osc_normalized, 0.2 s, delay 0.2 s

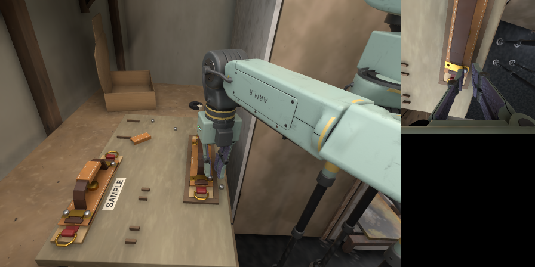R 554 -57 74, 0 0 -100, -100 -6 0, 17. Base. Camera 684 340 436, -19 -82 -53, -98 19 6

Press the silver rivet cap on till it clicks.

[-0.015, 0.002, -0.081, 0.000, 0.000, 0.000, 0.72, 0.000, 0.000, 0.000]
